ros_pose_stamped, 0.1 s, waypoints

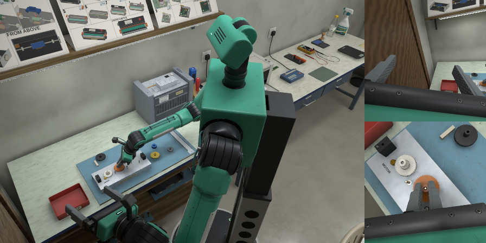R 578 -85 83, 51 14 -85, 27 -96 0, 13. L 398 466 623, 89 -45 -7, -44 -82 -38, 110. Base. Camera 101 849 1278, 11 -74 -66, -99 -17 2
right_pose: {position: {x: 0.5783, y: -0.0849, z: 0.0832}, orientation: {x: -0.953, y: -0.131, z: -0.270, w: 0.037}}
right_gripper: {position: 0.0128}
left_pose: {position: {x: 0.3975, y: 0.4660, z: 0.6229}, orientation: {x: 0.667, y: -0.302, z: 0.681, w: 0.027}}
left_gripper: {position: 0.1100}
base: {forward: 0.0000, left: 0.0000, turn_left: 0.000}

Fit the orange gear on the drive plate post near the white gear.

right_pose: {position: {x: 0.5782, y: -0.0847, z: 0.0795}, orientation: {x: -0.953, y: -0.131, z: -0.271, w: 0.037}}
right_gripper: {position: 0.0003}
left_pose: {position: {x: 0.3978, y: 0.4661, z: 0.6228}, orientation: {x: 0.666, y: -0.302, z: 0.681, w: 0.026}}
